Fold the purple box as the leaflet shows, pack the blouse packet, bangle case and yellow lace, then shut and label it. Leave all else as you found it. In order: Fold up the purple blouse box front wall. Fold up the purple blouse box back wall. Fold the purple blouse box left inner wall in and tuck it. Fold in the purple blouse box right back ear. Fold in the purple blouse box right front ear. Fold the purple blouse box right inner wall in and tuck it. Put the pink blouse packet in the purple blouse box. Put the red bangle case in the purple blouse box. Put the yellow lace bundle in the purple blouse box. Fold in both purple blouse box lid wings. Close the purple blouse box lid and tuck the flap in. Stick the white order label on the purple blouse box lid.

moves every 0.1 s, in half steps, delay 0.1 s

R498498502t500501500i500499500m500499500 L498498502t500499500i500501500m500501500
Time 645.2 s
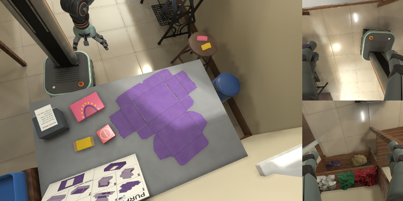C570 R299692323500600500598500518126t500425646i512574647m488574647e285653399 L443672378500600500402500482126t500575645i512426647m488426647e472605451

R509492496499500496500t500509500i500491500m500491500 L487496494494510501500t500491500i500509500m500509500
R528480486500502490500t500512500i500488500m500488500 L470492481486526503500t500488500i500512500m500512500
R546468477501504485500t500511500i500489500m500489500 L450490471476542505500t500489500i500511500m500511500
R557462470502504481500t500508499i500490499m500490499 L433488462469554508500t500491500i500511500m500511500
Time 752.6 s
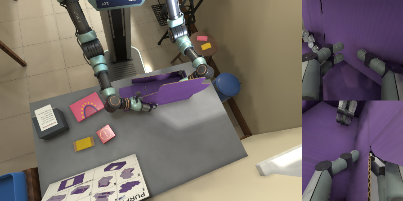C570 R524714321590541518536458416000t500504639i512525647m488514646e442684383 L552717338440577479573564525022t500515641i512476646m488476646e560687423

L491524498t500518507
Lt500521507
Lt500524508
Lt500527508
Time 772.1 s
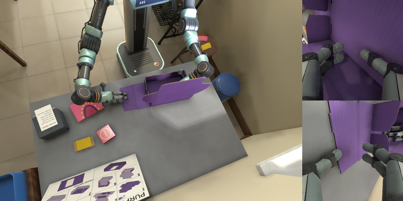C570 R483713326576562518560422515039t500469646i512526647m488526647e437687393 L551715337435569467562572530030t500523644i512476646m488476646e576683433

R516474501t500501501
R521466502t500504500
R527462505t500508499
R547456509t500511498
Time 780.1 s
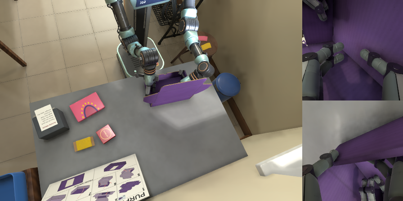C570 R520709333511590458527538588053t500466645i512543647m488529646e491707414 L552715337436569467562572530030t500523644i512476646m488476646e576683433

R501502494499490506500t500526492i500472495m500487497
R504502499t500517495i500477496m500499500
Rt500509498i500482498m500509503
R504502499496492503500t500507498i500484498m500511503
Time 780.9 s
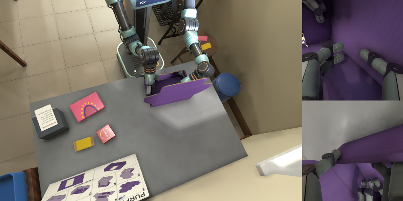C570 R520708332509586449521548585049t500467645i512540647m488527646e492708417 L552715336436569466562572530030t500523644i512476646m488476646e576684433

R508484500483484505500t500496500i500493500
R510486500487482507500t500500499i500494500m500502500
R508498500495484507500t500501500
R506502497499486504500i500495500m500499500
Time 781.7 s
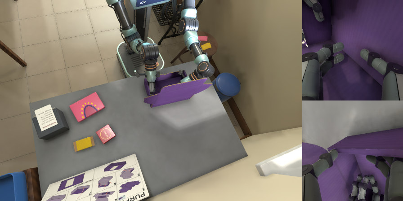C570 R522706333512581443506557582054t500464645i512538647m488533646e494710422 L552715336436569466562572530030t500523644i512476646m488476646e576684433

R500534498520498508500m500498500
R500542498524498508500
R498550498525498505500t500508500 Lt500532503
R497556496525498505500
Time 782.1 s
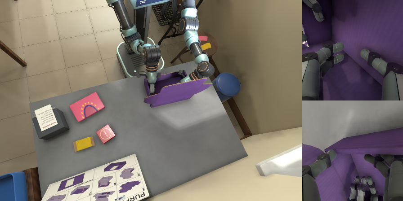C570 R522706333509586449504551586056t500460644i512536647m488530646e495708419 L552715337436568466562573529031t500524645i512476646m488476646e576683433

R497558494
hold
hold
Lt500531502
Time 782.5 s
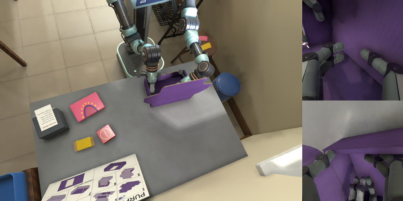C570 R522707334509586450503550587058t500457644i512534646m488530646e495707418 L552715337435568466562573528031t500524645i512476646m488476646e576683433

hold
hold
R505516493 Lt500530503
R511482494
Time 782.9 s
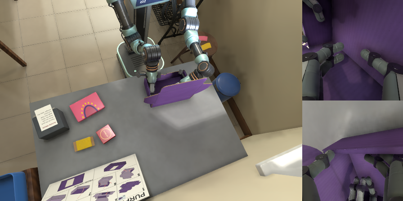C570 R522707334509586450503550587058t500457644i512534646m488530646e495708418 L552715337435569467563573528031t500524644i512476646m488476646e576683433

R511478494
Rt500508500i500497500m500499500
Rt500497501i500500501m500504501
hold
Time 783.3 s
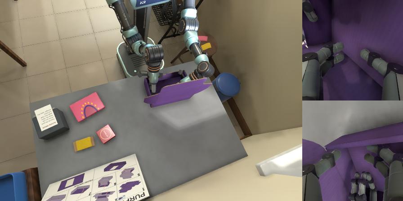C570 R524703334508590457502543590044t500470645i512533646m488530646e497703413 L552715337436569467562572530030t500523644i512476646m488476646e576684433

Ri500501500
Rm500502500 Lt500530504
L502502498500500500500
hold
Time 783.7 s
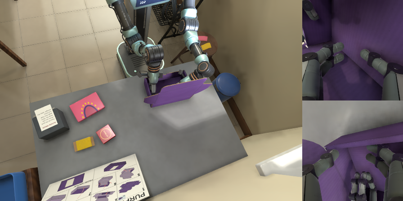C570 R524703334508590458502542591051t500465646i512534647m488534647e497703413 L552715337436570467563572530030t500523644i512476646m488476646e576683433

hold
Lt500521501
Lt500520501
R500500500 Lt500518501
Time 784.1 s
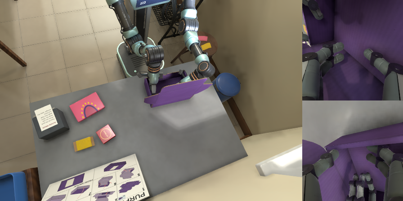C570 R524703333508590458502542591052t500465646i512534646m488534647e497703413 L552713336436569467562572530037t500530646i512476646m488476646e576683433

R500494500e500494500 L503510504t500517501e504496501
R500484500e500484500 L503500504t500516502e504486501
R500472502e500472502 L505486505t500514502e502474502
R500462502e500462502 L505472505t500510501e504464501
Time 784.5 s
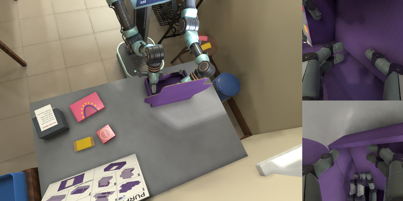C570 R524701333508590458502542591052t500465646i512534646m488534647e497701413 L552712336435569467562572530042t500535647i512476646m488476646e576682433

R501454504e500456498 L503456506t500503500e502456500
R501446504e501452496 L499444504t500490499e502452498
R498448502e501454496 L499446504t500485498e502452498
R498454502e500456498 L498452502t500486498e504452497
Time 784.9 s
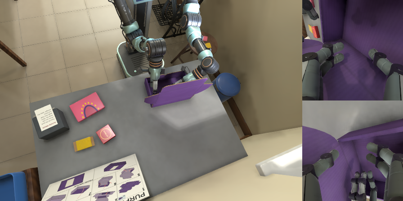C570 R524690333508590458502542591052t500465646i512534646m488534647e497692412 L552702336436569467562572530044t500537647i512476646m488476646e576674433

R500460502e500460500 L500460502e504454497
R500460502e500460500 L500458502e504454497
R500456502e500458498 L500456502e504454497
R498460502e500460498 L499460504e504456497
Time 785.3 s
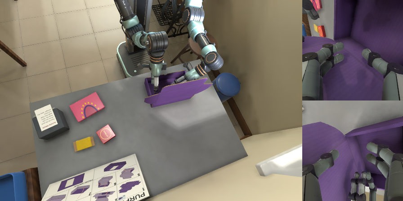C570 R524681333508590458502542591052t500465646i512534646m488534647e497683412 L552693336436569467562572530034t500526646i512476646m488476646e576664433

R500458502e500458498 L499458504e504454497
R500458502e500458500 L501458504e504454497
R500458502e500458500 L500458502e504454497
R498458502e500458498 L500458502e504454497
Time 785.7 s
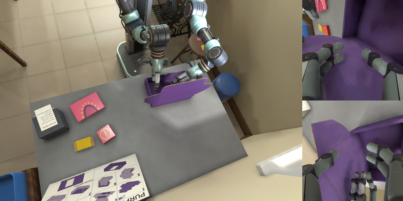C570 R524672333508590458502542591052t500465646i512534646m488534647e497673412 L552684336436569467562572530033t500526646i512476646m488476646e575655433

R498460502e500460498 L499460504e504456497
R500458502e500460498 L499458504e504456497
R500458502e500460498 L498458502e504454497
R500458502e500460498 L500458502e504454497
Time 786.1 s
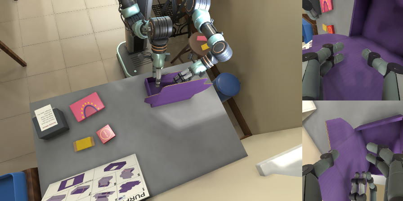C570 R524663333508590458502542591052t500465646i512534646m488534647e497664412 L552675336436569467562572530033t500526646i512476646m488476646e575646433

R500460502e500460500 L501458504e504456497
R498460502e498460500 L501460504e504454497
R499468504e497462505 L499468504e504456499
R501480504e497474505 L499480504e504466499
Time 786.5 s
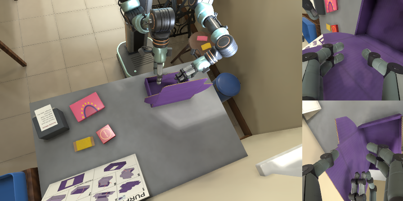C570 R524654333508590458502542591052t500465646i512534646m488534647e497655412 L552666336436569467562572530033t500526646i512476646m488476646e576637433

R500490502
L500496502
L500496502
hold
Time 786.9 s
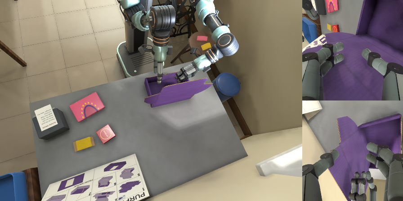C570 R524653333508591458502542591052t500465646i512534646m488534647e497652413 L552665336436569467562572530033t500526646i512476646m488476646e576633434

hold
R489504498499518494500t500498500i500502500m500502500 L519504527511490506500t500502500i500497500m500497500
R480514490498538488500t500489500i500511500m500511500 L543510551525480513500t500503500i500496500m500496500
R469520488497554484500t500481500i500519500m500519500 L560516576536470517500
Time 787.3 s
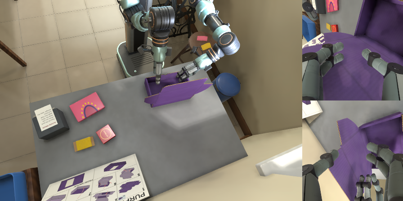C570 R522654332506590457512542590053t500464646i512535646m488535647e496653413 L555666340435569468558572538035t500527646i512475646m488475646e576635435

R462520491496564480500t500476500i500525500m500525500 L567516595542462518500
R456520492495568476500t500472500i500526500m500524500 L570518607546458517500
R456518494495566476500t500481500i500522499m500521499 L563516606544458518500
R456520492495568476500t500489500m500514499 L564518610544454516500
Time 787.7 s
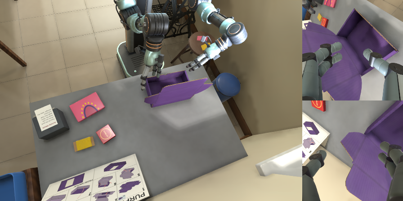C570 R514659329499589454558538572109t500436646i512562647m488562647e491656414 L570670360435570471533561572040t500529646i512472646m488472646e581650447

R458518492495570476500t500493499 L562520608544454516500
R458520494495570474500i500502500 L564520608546452516500
R460520495493566475500t500498499 L563520606543452514500
R458520494493568475500 L564522610543452514500
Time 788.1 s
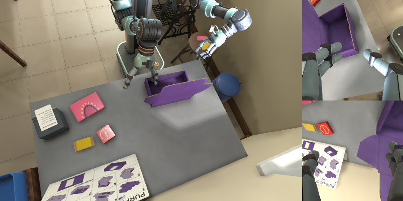C570 R504664327491588453592526530126t500426645i512572646m488572646e485658414 L584674384437572471496534594040t500529646i512472646m488472646e589662465

R458518494493568475500t500501500 L561520604542456514500
R458520494493568475500 L552514588537462513500
R460520494493568475500 L539508566527472511500
R460520494491568475500 L519504537515486505500
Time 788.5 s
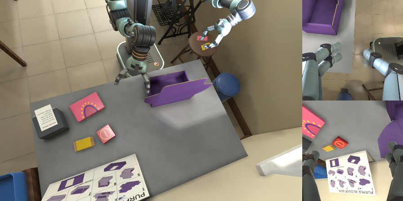C570 R495668326484588455598507479126t500427645i512572646m488572646e478660413 L596678405439574472464505593040t500529646i512472646m488472646e604665488

R458520494491568475500
R458520494491566475500 L498498500
R458520494491568475500 L498498500500500500500
R458520496489570476500
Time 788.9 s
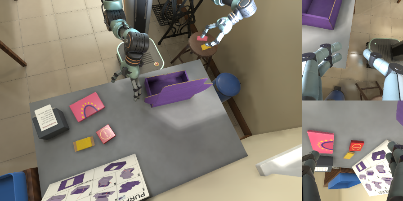C570 R486673324478589459574488434126t500427645i512572646m488572646e471660412 L598679407439575473460500592040t500529646i512472646m488472646e608664493

R460518495490568478500
R460520495490568478500
R458520494490568478500
R458520494490570478500
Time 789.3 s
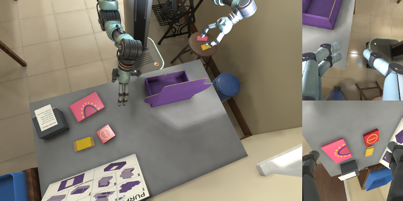C570 R477678322474590465528472408126t500427645i512572646m488572646e465659410 L598679408439574473460500592040t500529646i512472646m488472646e608664493

R458520494488568480500 L498498500
R458520494488568480500
R458520496488570480500
R458518494488570482500
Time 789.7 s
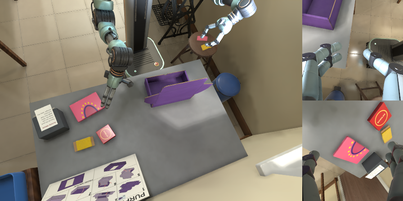C570 R468683321472592472474465410126t500427645i512572646m488572646e458657407 L598679407439574473460500592040t500529646i512472646m488472646e608664493

R458518494488570482500
R460518494488570482500
R458520496488570482500
R461520497487568484500
